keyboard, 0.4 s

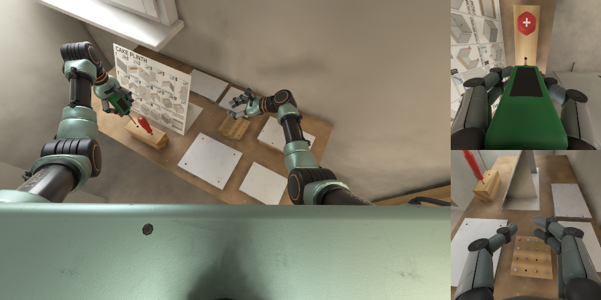R 28 654 503, -77 55 33, 39 0 92, 26, tips 0 -22 146, 12 21 146, -12 21 147. L -414 611 475, 1 100 0, -51 0 -86, 35, tips 0 26 145, 12 -26 146, -12 -26 146. Base. Camera 830, 0 91 42, 100 0 0

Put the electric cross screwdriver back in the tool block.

L> f10 w1 q1 x15
